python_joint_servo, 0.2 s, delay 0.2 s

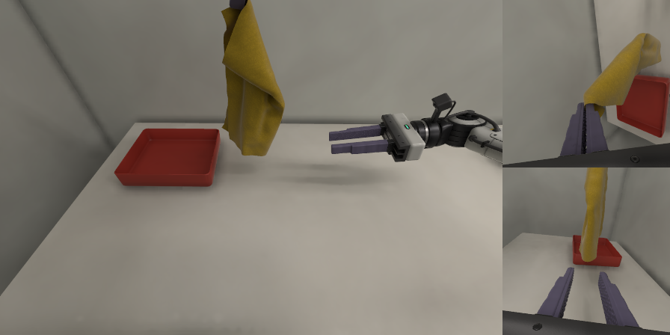R joints 75 58 -86 68 -16 68 -96, 559 -216 989, 16 95 -26, 99 -17 0, 43. L joints 133 3 -95 69 -97 94 -24, 584 23 1274, 72 20 -66, -68 2 -74, 3. Torso joints 334. Base. Head 0 45. Camera 151 0 1306, 71 0 -71, 0 -100 0
right.servo_j([1.309, 1.016, -1.493, 1.192, -0.284, 1.193, -1.670])
right.gripper.move(0.043)
left.servo_j([2.315, 0.053, -1.656, 1.209, -1.698, 1.640, -0.426])
left.gripper.move(0.003)
torso.move(0.334)
base.move(0.000, 0.000, 0.000)
head.move(0.001, 0.786)

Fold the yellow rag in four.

right.servo_j([1.301, 1.019, -1.489, 1.197, -0.276, 1.193, -1.676])
left.servo_j([2.306, 0.116, -1.610, 1.254, -1.657, 1.602, -0.608])
left.gripper.move(0.006)
head.move(0.000, 0.786)
